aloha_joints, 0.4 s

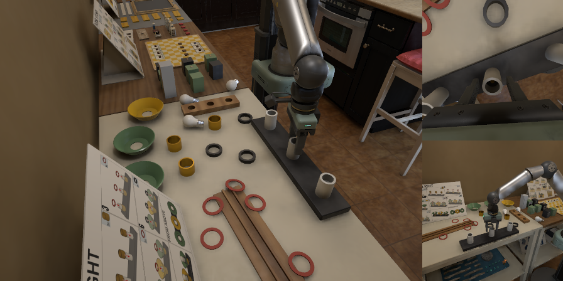R joints 51 41 35 89 -26 59 -82, 548 -264 891, 0 0 -100, -96 29 0, 56. Torso joints 454. Base. Camera 1051 -658 1424, -73 21 -65, 30 95 -3
[0.883, 0.713, 0.604, 1.545, -0.449, 1.024, -1.439, 0.51, 0.454, 0.000, 0.000, 0.000]

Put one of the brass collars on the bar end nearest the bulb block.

[0.906, 0.657, 0.616, 1.529, -0.411, 1.086, -1.446, 0.51, 0.454, 0.000, 0.000, 0.000]
